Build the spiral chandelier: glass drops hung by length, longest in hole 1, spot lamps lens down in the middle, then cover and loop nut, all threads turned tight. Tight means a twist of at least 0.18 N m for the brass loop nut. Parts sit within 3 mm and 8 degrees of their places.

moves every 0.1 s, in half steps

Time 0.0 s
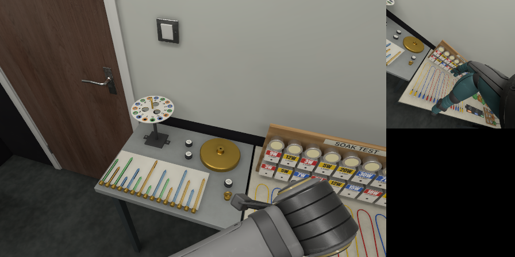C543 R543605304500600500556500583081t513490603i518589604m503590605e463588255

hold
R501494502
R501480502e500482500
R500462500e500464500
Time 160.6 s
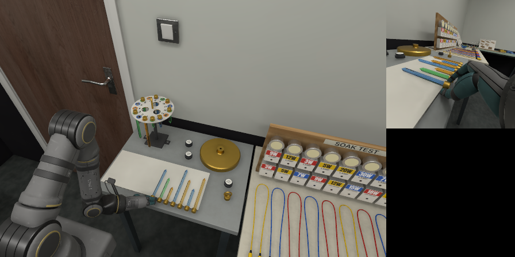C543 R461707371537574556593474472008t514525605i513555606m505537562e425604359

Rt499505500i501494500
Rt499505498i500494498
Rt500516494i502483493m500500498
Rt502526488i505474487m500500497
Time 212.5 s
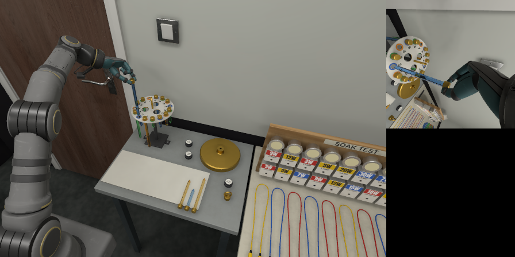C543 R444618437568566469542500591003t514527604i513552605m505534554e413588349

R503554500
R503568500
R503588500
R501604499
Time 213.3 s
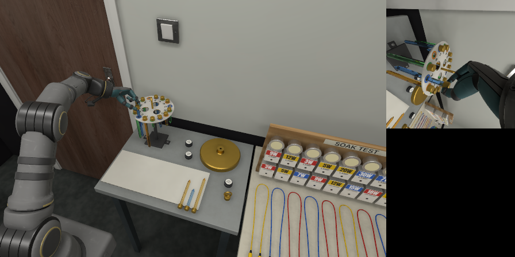C543 R444647437568566468542500591003t514527604i513552605m505534554e414592353

R501556499
R501536499
R503518500
R503510500
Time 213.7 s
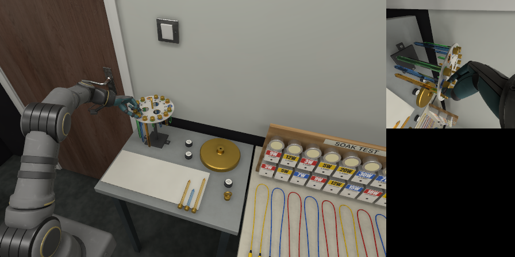C543 R445658437568566468542500591003t514527604i513552605m505534554e414595355

hold
hold
hold
Rt500506498i501494498
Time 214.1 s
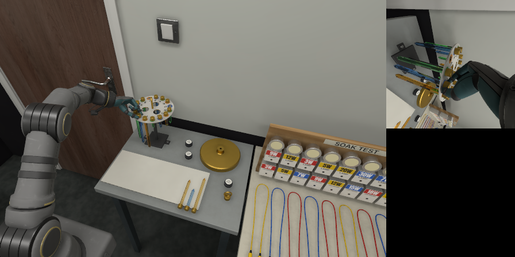C543 R445658437568566469542500591003t514527604i513552605m505534554e414595355

Rt500499500i500499500
Ri500501500
Rt500499500i500502500
Rt500499500i500502500
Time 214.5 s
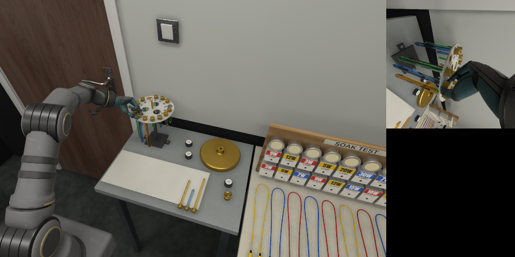C543 R445658437568566469542500591006t514525604i513554605m504534554e414595355

hold
Rt500499500
Rt500499500i500501500m500501504
Rt500498501m501501505
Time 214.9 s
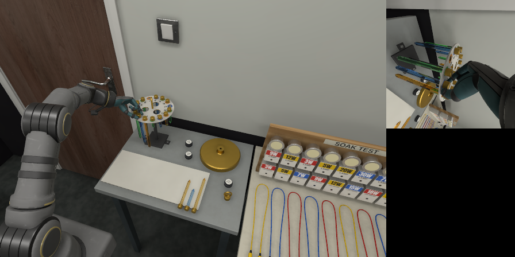C543 R445658437568566469542500591008t514524604i513555605m505534555e414595355

Rt499498501i500501500
Rm500502504
Rm500501504
Rm500501503
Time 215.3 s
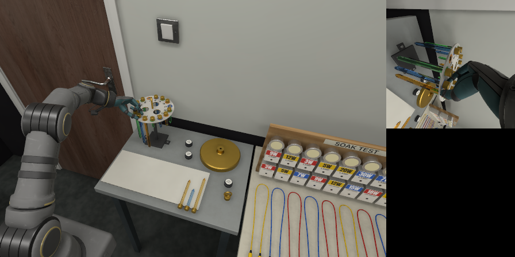C543 R445658437568566469542500591011t513522605i513556605m505536560e414595355

hold
Rm500501501
Rm500501501
hold
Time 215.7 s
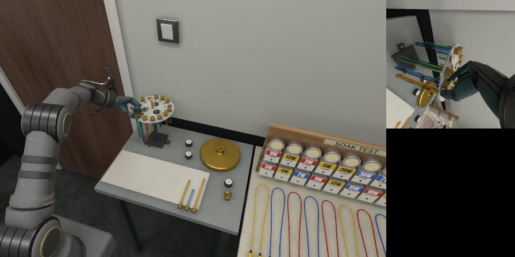C543 R445658437568566469542500591011t513522605i513556605m505536562e414595355

hold
hold
hold
hold
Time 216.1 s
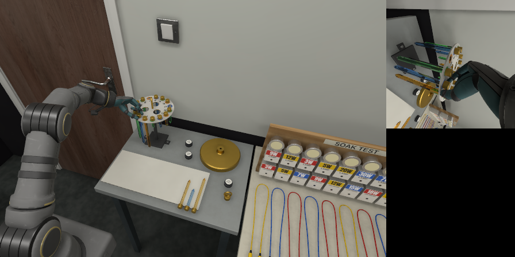C543 R445658437568566469542500591011t513522605i513556605m505537562e414595355

hold
hold
hold
hold
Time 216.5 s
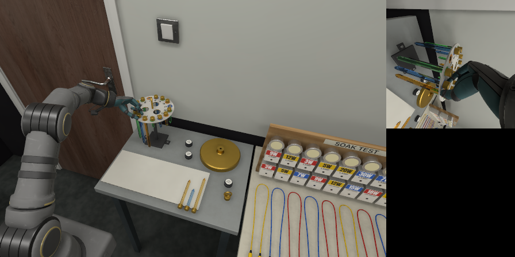C543 R445658437568566469542500591011t513522605i513556605m505537562e414595355

hold
hold
hold
hold
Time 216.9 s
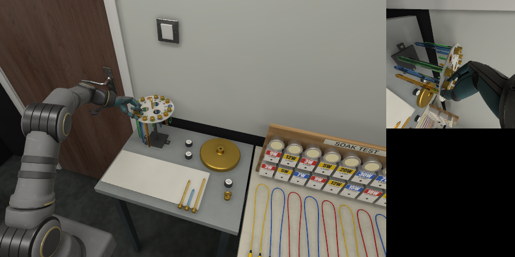C543 R445658437568566469542500591011t513522605i513556605m505537562e414595355

hold
R501486499
R503472497503500500500
R508458482510502499500
R517452462520506498500
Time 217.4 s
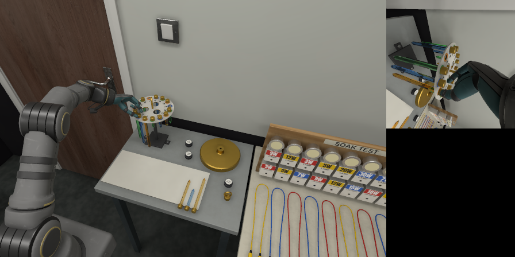C543 R445655436568567470542498591011t513522605i513556605m505537562e414593353

R527464437530512500500
R534484419535518503500
R545510404538526506500
R554528393541532509500
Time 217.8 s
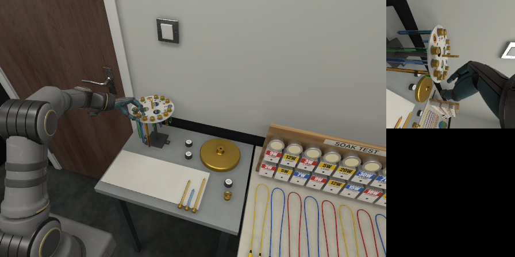C543 R450651424565573478551481584011t513522605i513556605m505537562e415582342

R558544389542538513500
R559554391543542514500
R558562395543544514500
R558566400543544514500
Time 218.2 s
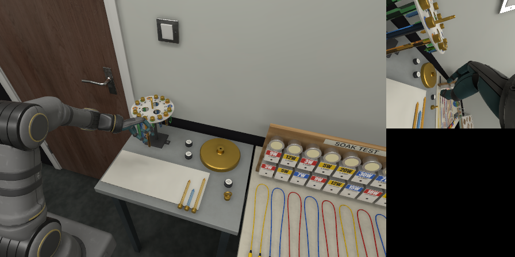C543 R459659407555582483568467565011t513522605i513556605m505537562e416578334

R556570402542546516500
R558570403542546516500
R556572402540546514500
R555572403542546513500
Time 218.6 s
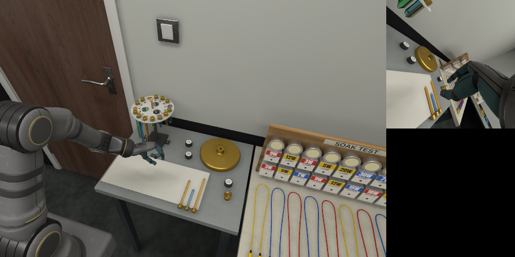C543 R470673387543590494587461530011t513522605i513556605m505537562e419578334

R553572402540546514500
R554570399542546513500
R552570397540546514500
R549568400539544513500
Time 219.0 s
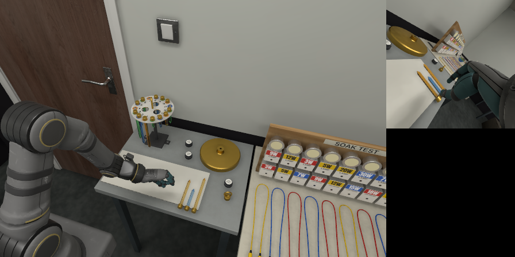C543 R479686369535593506594465495011t513522605i513556605m505537562e424580336

R538556424534534510500
R525544450525524507500
R512528478515514505500
R506514492
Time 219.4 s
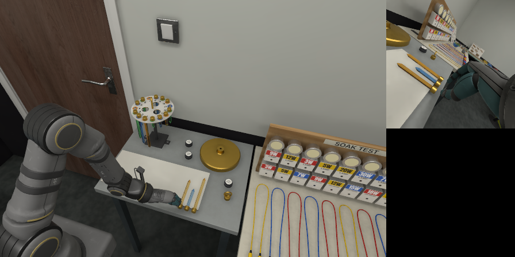C543 R484695359532593517593473473011t513522605i513556605m505537562e431584339

R504504499
hold
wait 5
R499500501
hold
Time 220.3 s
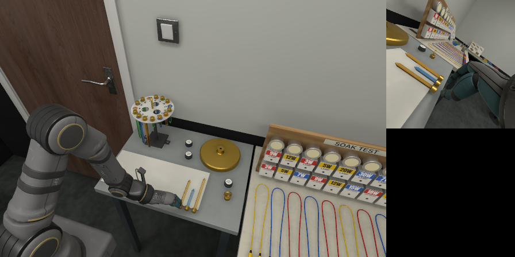C543 R485696359532593517592474472011t513522605i513556605m505537562e431584339

hold
hold
R508510500519496494500
R515520502537490487500
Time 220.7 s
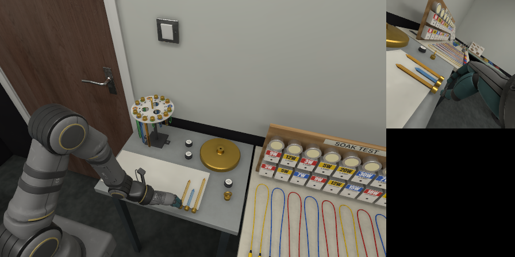C543 R485696359533593519592473472011t513522605i513556605m505537562e431585340

R518534505553484484500
R514542509557482485500e577576533
R507546510547484489500
R502544511533490494500
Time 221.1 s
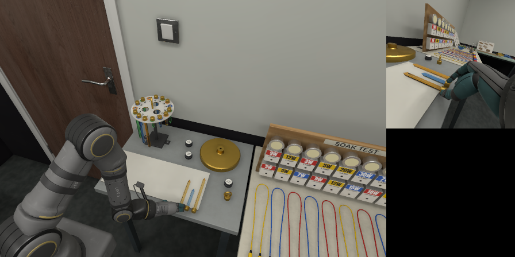C543 R488703361537577552593474473011t513522605i513556605m505537562e443596345

R500534508516494496500
R498522507
R497512503
hold
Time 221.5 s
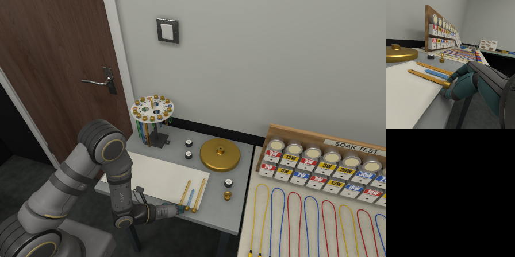C543 R487707362537574556593474473010t514524604i513557606m505537562e447603348

hold
Rt499497500
Rt498497500
Rt498501500
Rt499503501
hold
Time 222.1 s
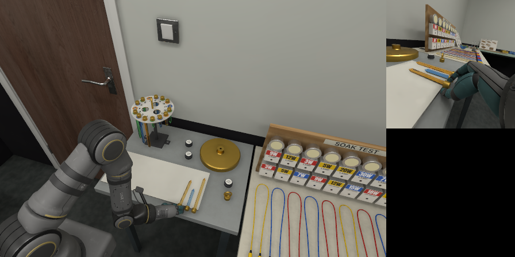C543 R487707362537574556593474473009t514526604i513557606m505537562e447603348

Rt499504500
Rt498505500
Rt498505500
Rt499505498i501493498
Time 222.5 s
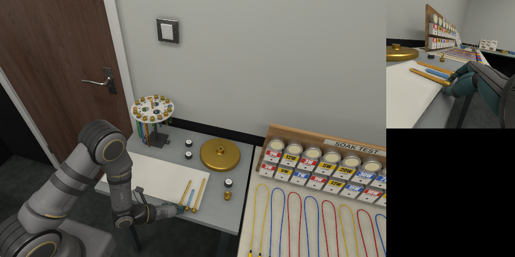C543 R487707362537574556593474473005t514530605i513557606m505537562e447604348

Rt500515493i503481494m500500498
Rt501524488i504473489m500500497
Rt500517493i502481494
Rt501511496i501487496m500500497
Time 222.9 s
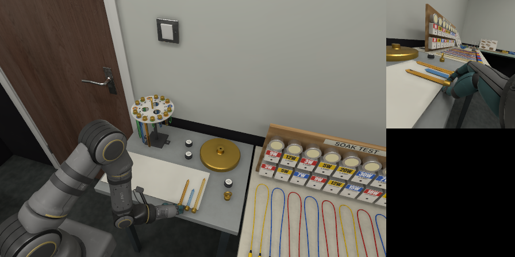C543 R487707362537574556593474473002t514531604i514555605m505537560e447604348

Rt501511496
Rm500500497
hold
hold
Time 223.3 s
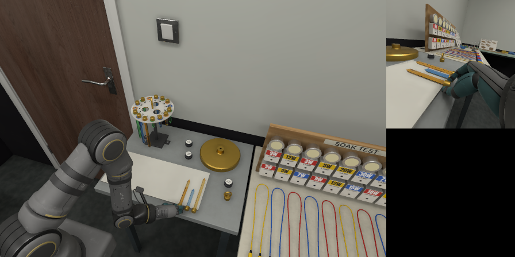C543 R487707362537574556593474473003t514530604i513555605m505537557e447604348

Rm499497497
hold
hold
hold
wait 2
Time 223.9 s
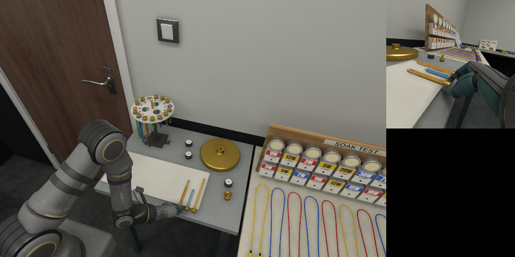C543 R487707362537574556593474473002t514530604i513555605m504534554e447604348

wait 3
R500492500
R500484500
R500474500
R503466503
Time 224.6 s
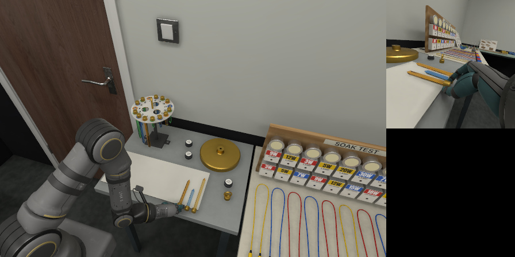C543 R487705362537574556593474473002t514530604i513555605m504534554e446601347

R511450515494496500500
R520438531489488500500
R532436549485480498500
R543442564480474496500
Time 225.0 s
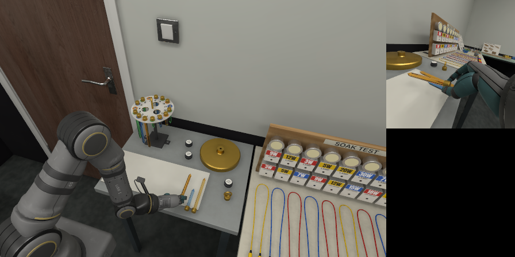C543 R490695367534577554594472480002t514530604i513555605m504534554e440591342

R552440583475468493500
R557432594469464490500
R557424600468460486500
R554418600468458483500
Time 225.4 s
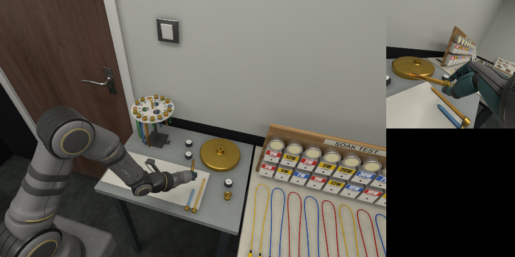C543 R499684382528584546594466505002t514530604i513555605m504534554e435584337

R547412598470458482500
R542406595470458479500
R530402592471458478500
R525400589471458475500
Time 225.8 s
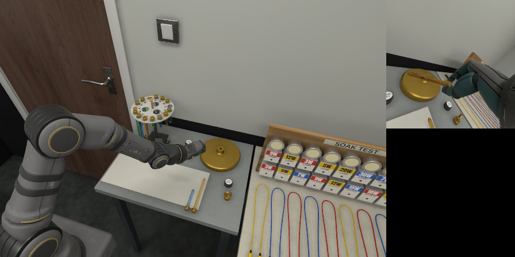C543 R506671397527589538586460533002t514530604i513555605m504534554e432582335

R515398587471458472500
R508398585471458472500
R497398582473458471500
R488398582471458469500
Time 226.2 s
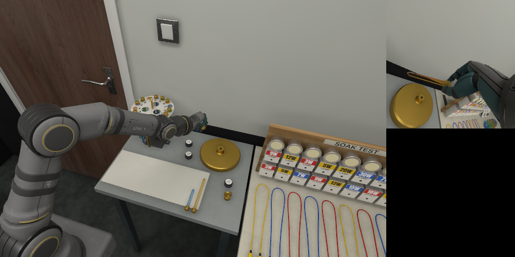C543 R509650414534590528563456564002t514530604i513555605m504534554e430581335

R477400581473458468500
R469404581473458468500
R457410580474458466500
R449416577474458466500
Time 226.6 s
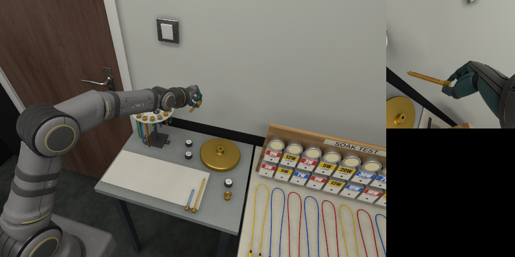C543 R505635427544587524538458582002t514530604i513555605m504534554e430581335

R436424578476456468500
R429432576476456468500
R419444578479456468500
R411454577479456468500
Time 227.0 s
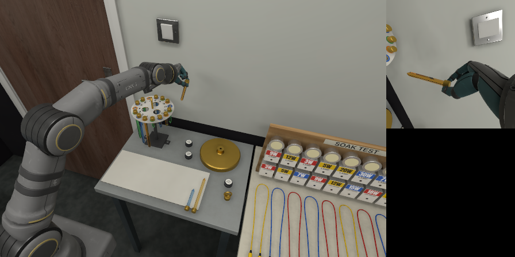C543 R494621441555580524506468594002t514530604i513555605m504534554e431583337

R401464575481454468500
R395476572481454468500
R388492568481454471500
R384504566483454472500
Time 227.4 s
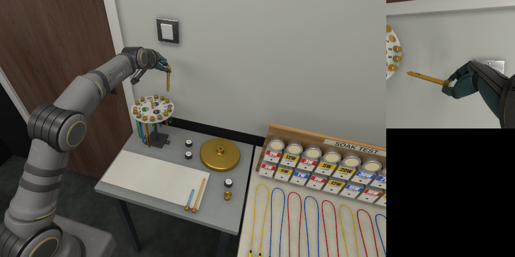C543 R474615456563571532471484594002t514530604i513555605m504534554e430586342

R381524563485454475500
R387538558485458478500
R412544543491468484500
R442540526493480490500
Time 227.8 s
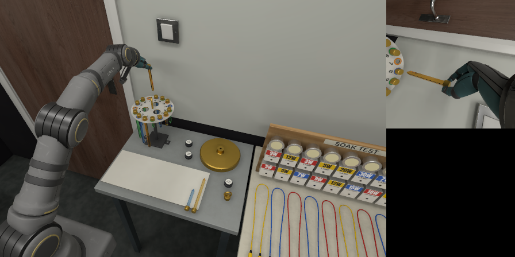C543 R454620467563565542446498584002t514530604i513555605m504534554e427591349

R473530512497490497500
R490518504
R499508501500498500500
R501502499
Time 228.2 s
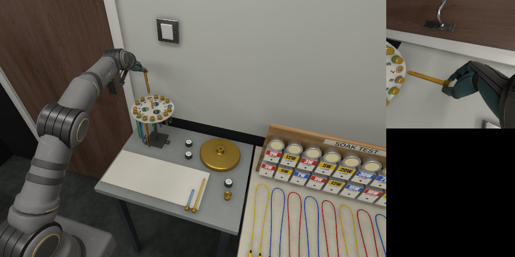C543 R450624469563564544442500582002t514530604i513555605m504534554e427592350

hold
hold
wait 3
R503498497
hold
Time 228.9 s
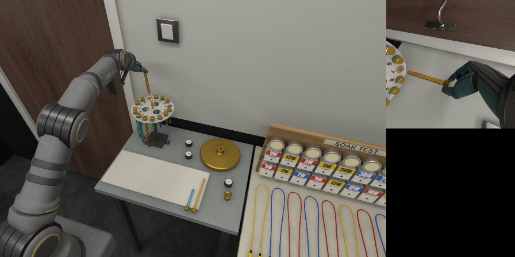C543 R450625468563564544442500582002t514530604i513555605m504534554e427592350

hold
hold
R504506499497500506500
R509512498497500511500
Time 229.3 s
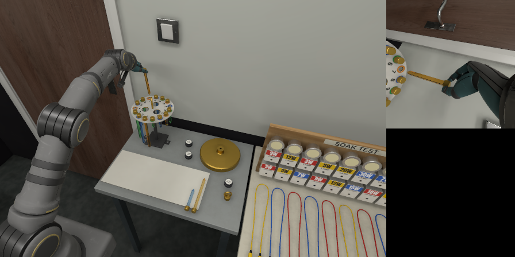C543 R451625468562566544442500582002t514530604i513555605m504534554e427592350

R510518496497500511500
R506522497
R501532499499500501500
R500540500
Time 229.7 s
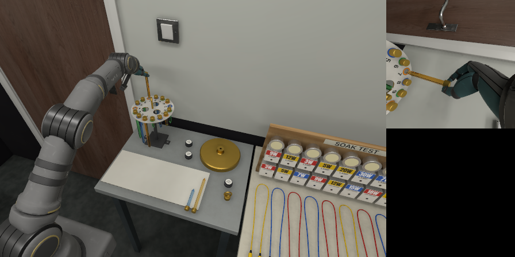C543 R451629468559568543442498582002t514530604i513555605m504534554e429593350

R500556500
R501570499
R501588499
R501596499
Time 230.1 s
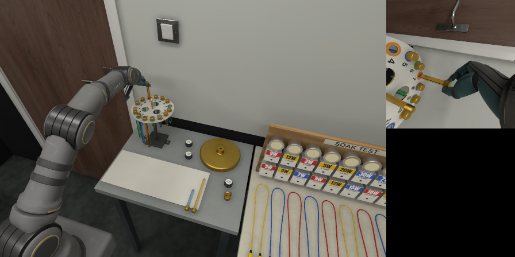C543 R452643468559568543442499582002t514530604i513555605m504534554e430594351

R500592500
R500580500
R500558497
R501536499
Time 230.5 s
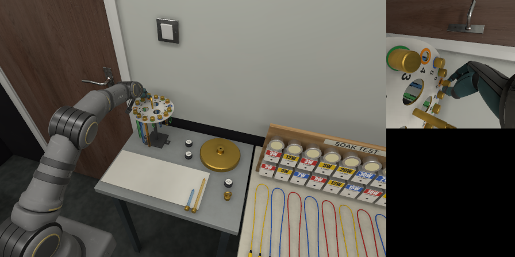C543 R451657468559568543442499582002t514530604i513555605m504534554e430598354

R501518499
R501508499
R501502499
hold
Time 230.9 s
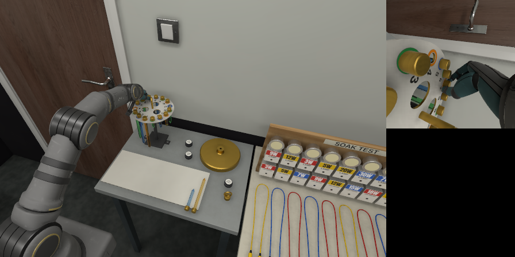C543 R451658468559568543442499582002t514530604i513555605m504534554e430598354

hold
Rt501506498i501493498
Rt501500500i500499500
Rt500499500i500501500
